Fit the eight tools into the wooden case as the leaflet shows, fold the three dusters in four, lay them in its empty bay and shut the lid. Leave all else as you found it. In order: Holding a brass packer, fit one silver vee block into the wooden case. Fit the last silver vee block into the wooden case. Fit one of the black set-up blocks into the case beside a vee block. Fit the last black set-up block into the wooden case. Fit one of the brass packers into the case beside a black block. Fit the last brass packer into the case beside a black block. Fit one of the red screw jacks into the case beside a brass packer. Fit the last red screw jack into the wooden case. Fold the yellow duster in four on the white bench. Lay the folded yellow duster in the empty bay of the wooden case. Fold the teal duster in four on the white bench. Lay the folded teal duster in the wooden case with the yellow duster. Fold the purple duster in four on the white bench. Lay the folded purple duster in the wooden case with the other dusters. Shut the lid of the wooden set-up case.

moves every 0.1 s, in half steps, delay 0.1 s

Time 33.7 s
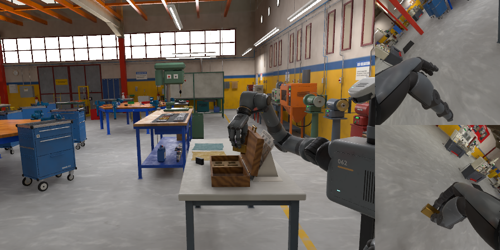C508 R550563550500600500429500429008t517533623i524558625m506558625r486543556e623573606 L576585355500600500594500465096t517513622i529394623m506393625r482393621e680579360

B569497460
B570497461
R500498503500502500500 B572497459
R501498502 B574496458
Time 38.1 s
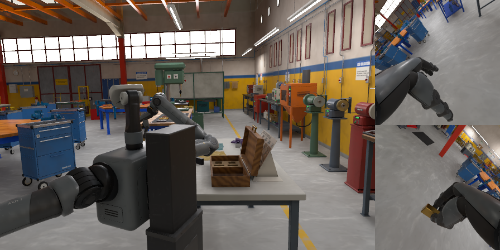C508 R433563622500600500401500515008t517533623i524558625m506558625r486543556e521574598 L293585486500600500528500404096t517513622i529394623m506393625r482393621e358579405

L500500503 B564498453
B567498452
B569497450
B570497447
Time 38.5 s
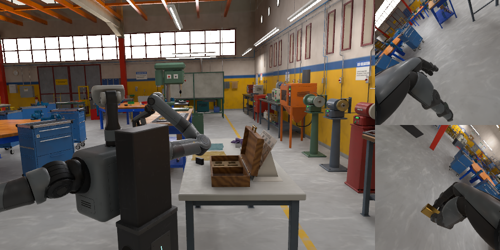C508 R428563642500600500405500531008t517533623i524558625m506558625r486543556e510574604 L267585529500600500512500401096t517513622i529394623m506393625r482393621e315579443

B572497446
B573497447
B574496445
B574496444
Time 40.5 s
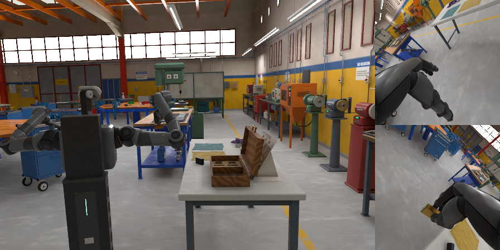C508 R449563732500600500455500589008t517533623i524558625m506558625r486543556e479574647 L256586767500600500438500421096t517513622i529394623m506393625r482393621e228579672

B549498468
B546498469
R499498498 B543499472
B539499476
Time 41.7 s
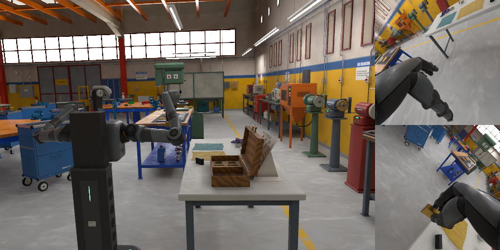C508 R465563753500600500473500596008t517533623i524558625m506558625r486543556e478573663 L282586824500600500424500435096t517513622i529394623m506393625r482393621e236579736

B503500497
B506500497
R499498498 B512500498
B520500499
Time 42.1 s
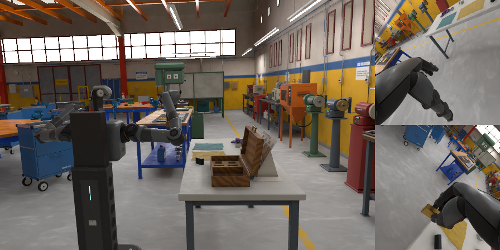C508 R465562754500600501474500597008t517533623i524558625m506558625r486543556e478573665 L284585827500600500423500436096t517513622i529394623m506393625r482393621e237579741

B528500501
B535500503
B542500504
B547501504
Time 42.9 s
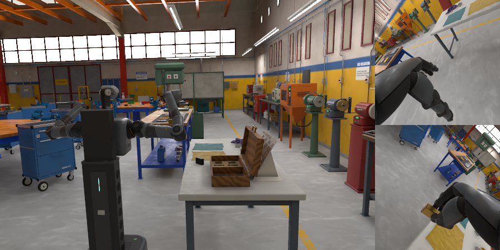C508 R469563794500600500474500597008t517533623i524558625m506558625r486543556e482573705 L287585867500600500424500435096t517513622i529394623m506393625r482393621e240579779

B568500499
B571500498
B573500499
B573500500
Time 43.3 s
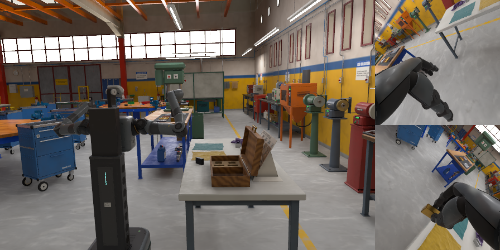C508 R471563820500600500474500597008t517533623i524558625m506558625r486543556e483573727 L289585893500600500423500436096t517513622i529394623m506393625r482393621e242579802

B572500500
B572500500
B570500500
B568500499
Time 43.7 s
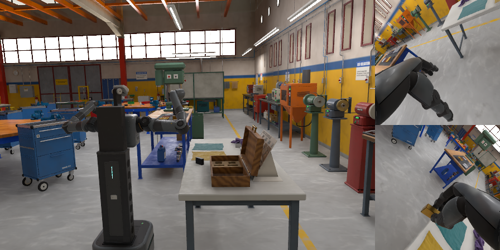C508 R474563851500600500474500597008t517533623i524558625m506558625r486543556e486573758 L292585924500600500424500436096t517513622i529394623m506393625r482393621e245579833

B565500499
B561500500
B556500500
Rt505525490 B551500500
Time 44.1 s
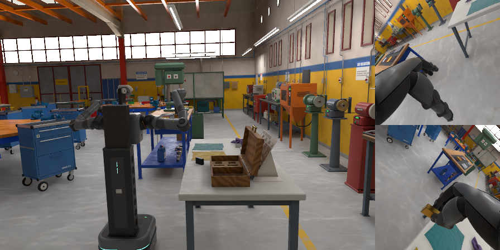C508 R476563879500600500474500597008t517533623i524558625m506558625r486543556e488573786 L294586952500600500423500436096t517513622i529394623m506393625r482393621e247579861

B546500500
B539500500
B532500500
B526500500
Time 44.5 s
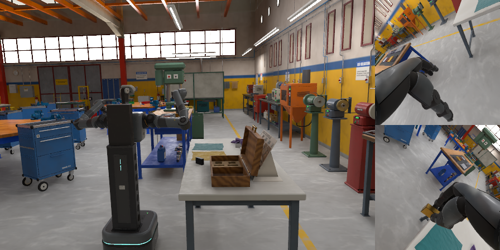C508 R478563898500600500474500597008t517533623i524558625m506558624r486543556e490573806 L296586971500600500423500436096t517513622i529394623m506393625r482393621e249579881

B519500500
B512500500
hold
hold
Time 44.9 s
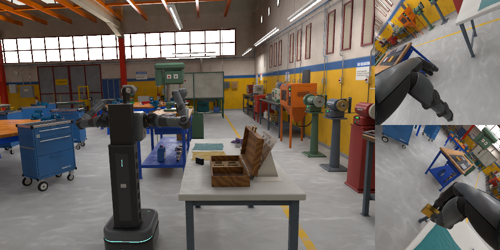C508 R478563905500600500474500597008t517533623i524558625m506558624r486543556e491573815 L296586978500600500424500436096t517513622i529394623m506393625r482393621e249579890

hold
hold
hold
hold
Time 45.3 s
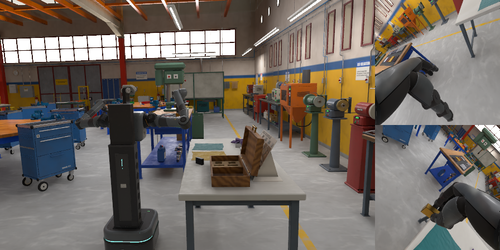C508 R478563904500600500474500597008t517533623i524558625m506558624r486543556e491573815 L296585977500600500424500436096t517513622i529394623m506393625r482393621e249579890

hold
hold
hold
B501500497
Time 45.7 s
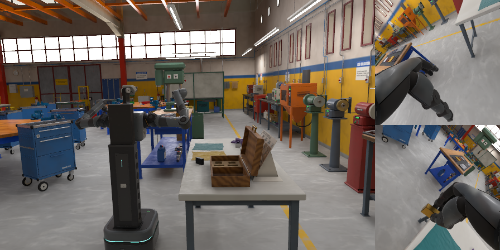C508 R478563904500600500474500597008t517533623i524558625m506558624r486543556e491573815 L296585977500600500423500436096t517513622i529394623m506393625r482393621e250579890

B502500492
B503500485
B505500479
L503500500 B506500473
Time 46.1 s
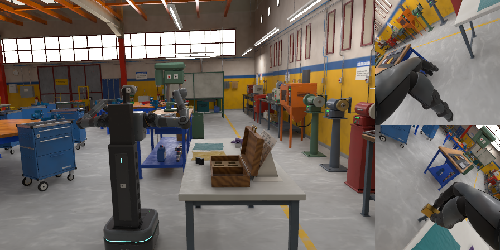C508 R480563902500600500477500597008t517533623i524558625m506558624r486543556e491573813 L300585980500600500422500438096t517513622i529394623m506393625r482393621e251579893

R502498499 B507500468
B508500463
B510500458
Rt503525490 B511500453
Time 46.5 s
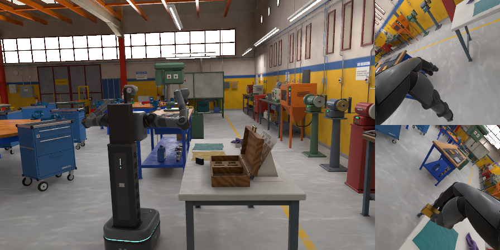C508 R487563893500600500487500599008t517533623i524558625m506558624r486543556e489573805 L316586989500600500416500446096t517513622i529394623m506393625r482393621e258579907

B512499448
B513499444
B515499440
R500500497 L502498499 B515499437
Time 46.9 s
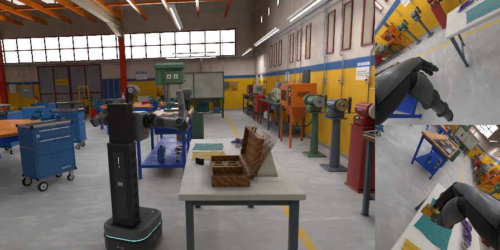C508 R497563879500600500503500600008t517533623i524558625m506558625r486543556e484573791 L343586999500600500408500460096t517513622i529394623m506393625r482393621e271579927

B516499432
L502500499 B517499428
L502500499 B518499425
B518499422
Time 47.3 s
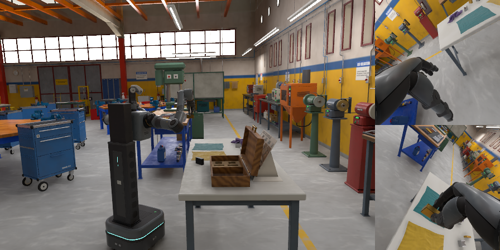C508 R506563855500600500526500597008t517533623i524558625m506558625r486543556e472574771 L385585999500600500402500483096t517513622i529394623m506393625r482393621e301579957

B518498420
B519498418
B520498416
B520498416
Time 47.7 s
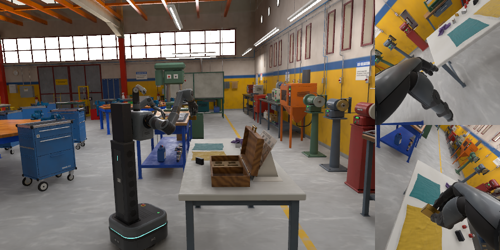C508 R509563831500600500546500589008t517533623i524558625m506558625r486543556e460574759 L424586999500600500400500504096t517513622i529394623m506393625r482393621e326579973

R500498500 B520498414
B520498414
B521498414
B521498414
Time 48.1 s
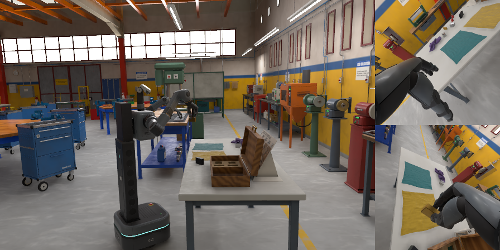C508 R506563803500600500567500574008t517533623i524558625m506558625r486543556e441574746 L470586996500600500404500530096t517513622i529394623m506393625r482393621e366579987

B520498414
B519498416
B519498418
B519498419
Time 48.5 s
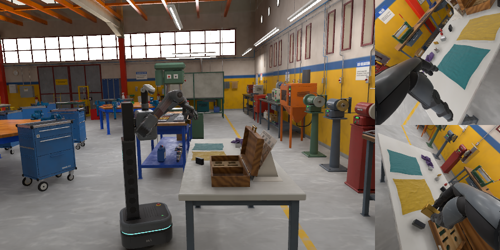C508 R496563777500600500584500554008t517533623i524558625m506558625r486543556e418574738 L511586972500600500415500553096t517513622i529394623m506393625r482393621e408579991

B519498420
R500498500 B518498423
B518498426
B517498429
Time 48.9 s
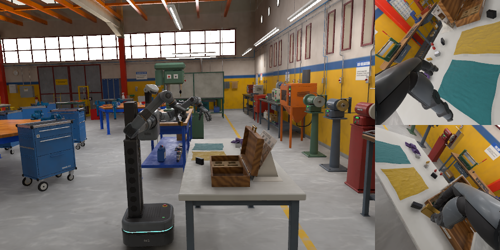C508 R482563756500600500595500533008t517533623i524558625m506558625r486543556e396574737 L542586942500600500430500572096t517513622i529394623m506393625r482393621e447579984

B516498433
B515498436
B514498439
B513498444
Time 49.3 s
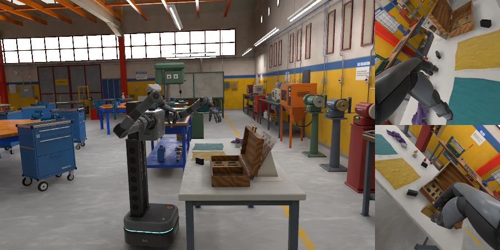C508 R465563741500600500599500513008t517533623i524558625m506558625r486543556e377574739 L562586911500600500446500584096t517513622i529394623m506393625r482393621e479579971

R500498500 B512498449
B511499454
L500500503 B509499458
B508499462
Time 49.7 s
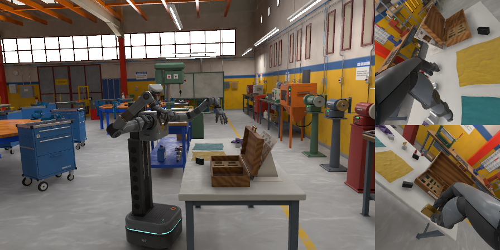C508 R452563732500600500600500498008t517533623i524558625m506558625r486543556e364574744 L573586886500600500459500591096t517513622i529394623m506393625r482393621e500579957

R500498503 B507499466
B506499472
R501498502 L500500503 B505499479
B503499484
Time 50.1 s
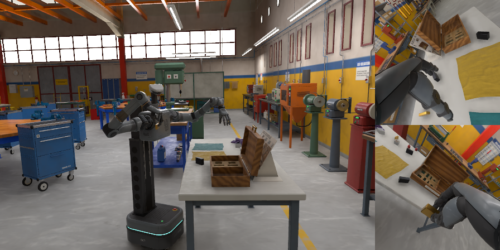C508 R443563727500600500599500489008t517533623i524558625m506558625r486543556e356574748 L578586870500600500468500595096t517513622i529394623m506393625r482393621e513579946

B502499489
L498498504
B507499498
B519499499
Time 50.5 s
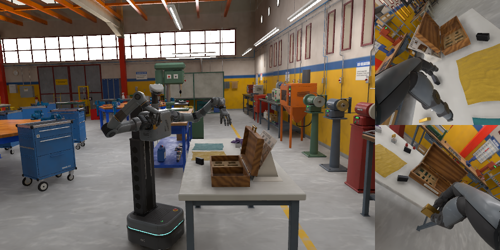C508 R440563727500600500599500486008t517533623i524558625m506558625r486543556e353574750 L579585866500600500470500596096t517513622i529394623m506393625r482393621e516579943

B534499502
R512502493 B545500509
B554500512
B559501511
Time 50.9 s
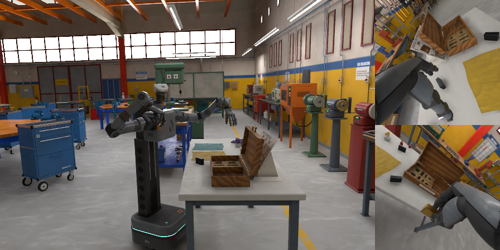C508 R452563719500600500599500484008t517533623i524558625m506558625r486543556e362574745 L592585855500600500472500596096t517513622i529394623m506393625r482393621e529579935

B560501510
B556501509
B548501507
B537502506
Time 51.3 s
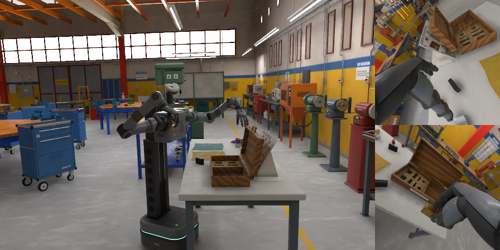C508 R475563707500600500599500485008t517533623i524558625m506558625r486543556e385573732 L615586844500600500471500596096t517513622i529394623m506393625r482393621e550579924

B523502506
hold
hold
L492496503
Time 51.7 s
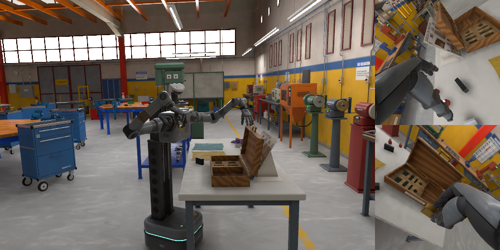C508 R485563703500600500599500487008t517533623i524558625m506558625r486543556e397573726 L622586843500600500470500595096t517513622i529394623m506393625r482393621e559579920

hold
hold
R504500499
hold
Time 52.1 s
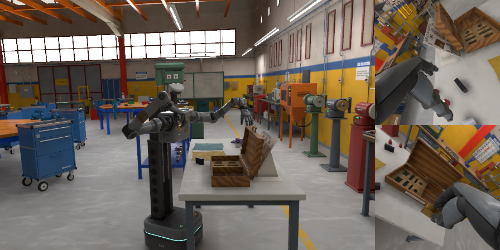C508 R484563703500600500599500486008t517533623i524558625m506558625r486543556e396573726 L621586843500600500470500595096t517513622i529394623m506393625r482393621e559579920

hold
hold
hold
B500500500
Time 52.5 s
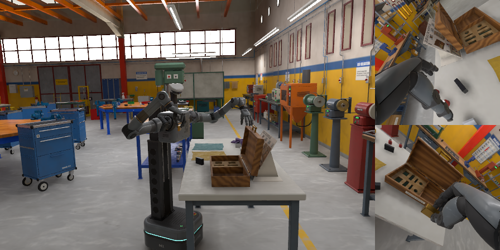C508 R483563703500600500599500486008t517533623i524558625m506558625r486543556e396573726 L621585843500600500470500596096t517513622i529394623m506393625r482393621e559579920

Lr500502501
Lr502525501
Lr505555485
Lr505560459
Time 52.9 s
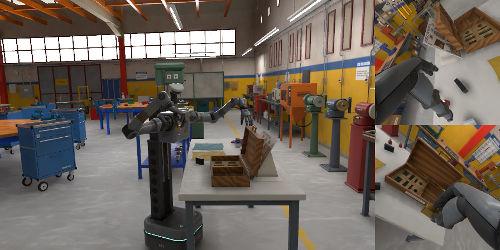C508 R483563704500600500599500486008t517533623i524558625m506558625r486543556e396573726 L621585843500600500470500596096t517513622i529394623m506393625r483408623e559579920

Lr502539449
Lr501514464
hold
Lr500501494
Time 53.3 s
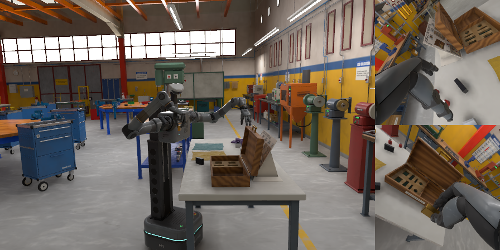C508 R483563704500600500599500486008t517533623i524558625m506558625r486543556e396573726 L621586843500600500470500596096t517513622i529394623m506393625r487460572e559579920

Lt500497501i500503501m500503500r500500496
L501508504t500492502i499508501m500509500
L500516510t500488502i499511501m500512500
L500528516500502500500t500490501i499512500m500512500
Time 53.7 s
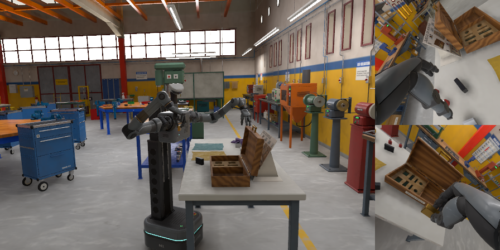C508 R483563703500600500599500486008t517533623i524558625m506558625r486543556e396573726 L621587843500600500470500596092t517508623i528400625m506399625r487460567e559579920

L499540521t500489500i499510500m500511500
L501554527501502502500t500496500i500502500m500502500r500500499
L501564533503502500500t500480500i499509500m500509499r500500497
L500568536t500498500i500502500m500503500r500499500
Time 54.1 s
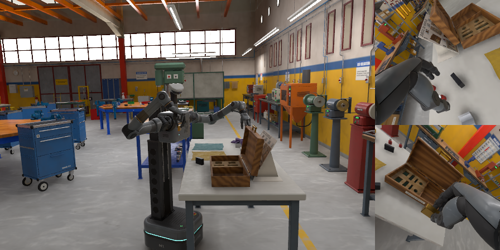C508 R483563704500600500599500486008t517533623i524558625m506558625r486543556e396573726 L621596848499600501472499596071t517497624i528410625m506409625r487460567e555582923

L501570537503504500500t500492500i500505500m500506500r500499500
L501572537t500506499i500498500m500499500r500500501
L501572537
L500568536501502502500m500498500
